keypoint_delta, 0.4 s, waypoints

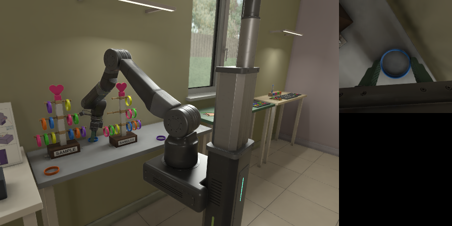R -464 505 1187, -20 98 -4, -19 0 98, 60. Base. Camera 522, 1 27 96, 100 -3 0

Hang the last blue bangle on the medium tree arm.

R501479499499499505501499495 B500500500
